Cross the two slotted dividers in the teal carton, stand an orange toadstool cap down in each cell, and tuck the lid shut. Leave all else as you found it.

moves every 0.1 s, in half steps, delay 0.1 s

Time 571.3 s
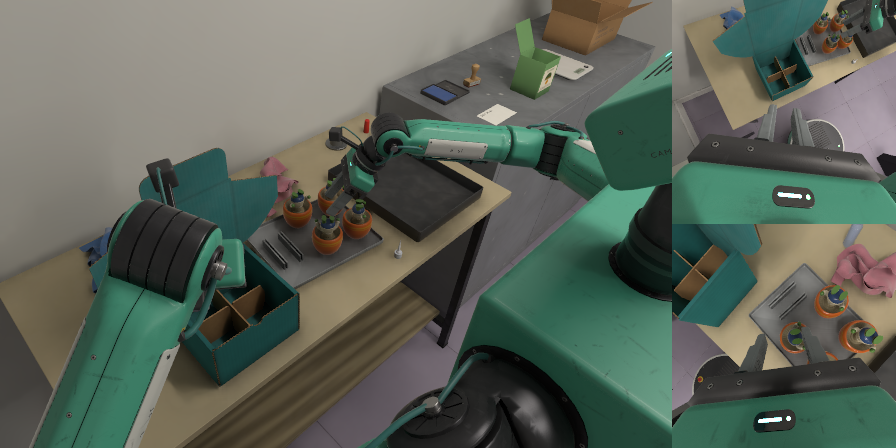C542 R506686468446584498496500600052e629646471 L464620355493582557599500513022e441635257

R506506506500502500503
R501498499
hold
hold
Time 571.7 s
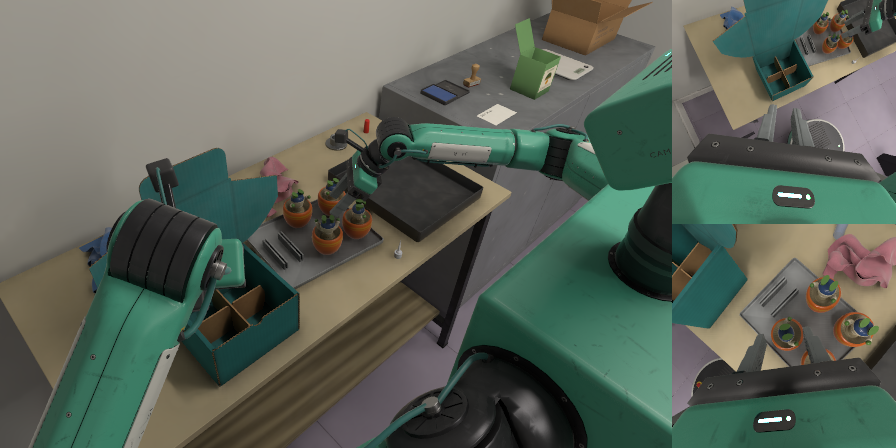C542 R507688470446584499498500600055e630647471 L463620355493582557599500513022e441635258

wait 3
R501498499
hold
R500498500
hold
R501498499
R501502499
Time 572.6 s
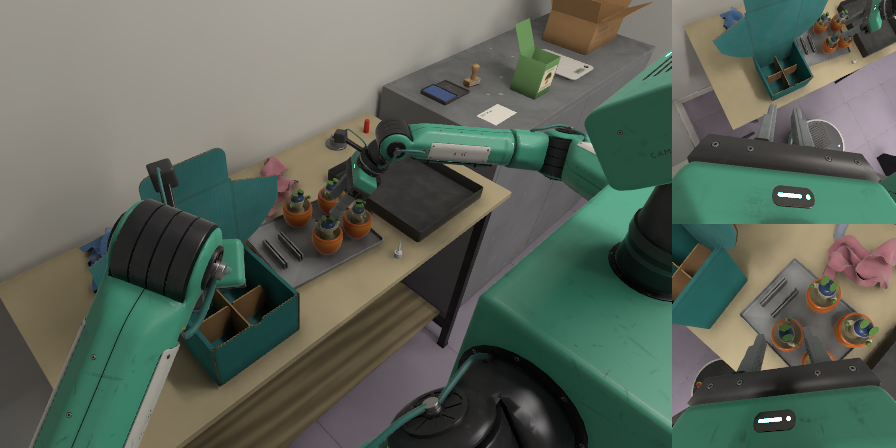C542 R506688470446584499498500600055e629647471 L463620355493582557599500513022e441635258

R496522499
R490546499
R487556499
R486556500
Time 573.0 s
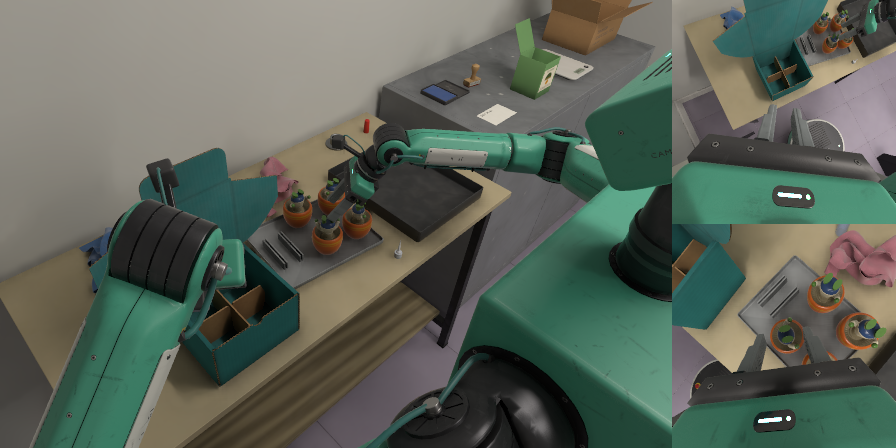C542 R505695470446584499498500600055e627650470 L463620355493582557599500513022e441635258

R490546499
R493536499
R497518497501500501500
R500504500
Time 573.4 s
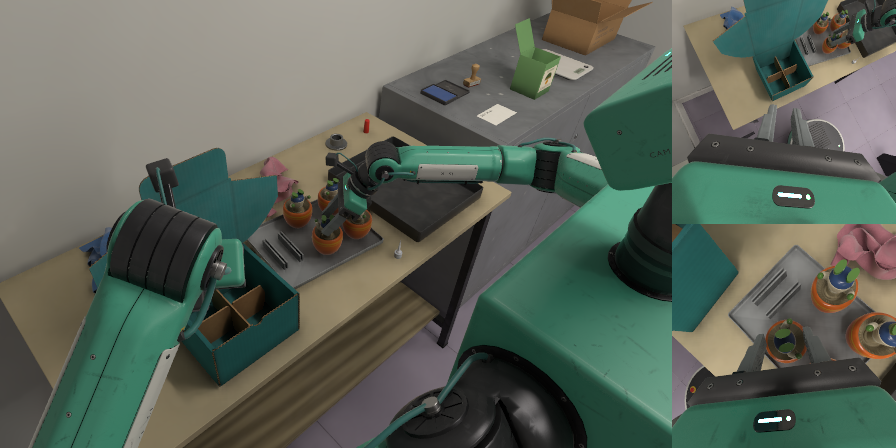C542 R502704470446584499498500600055e625654468 L463620355493582557599500513022e441635258

R503498500
hold
R501498499500500500465
hold
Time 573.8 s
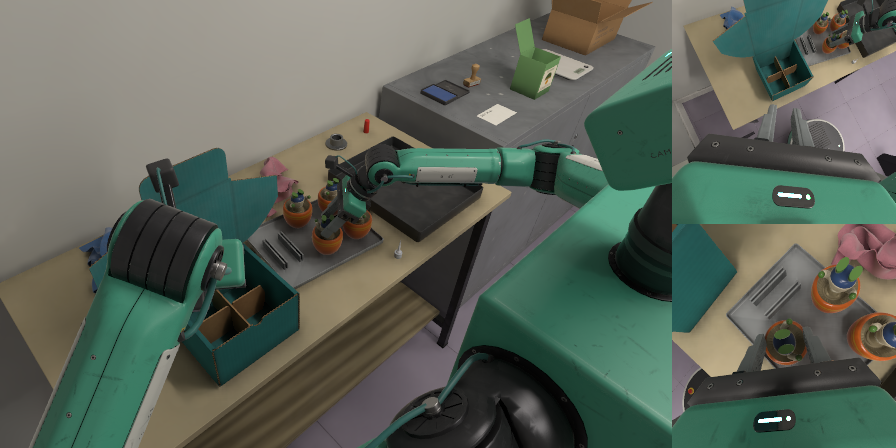C542 R502704470445584499498500600055e625654468 L463620355493582557599500513022e441635258

hold
hold
hold
hold
R503478500
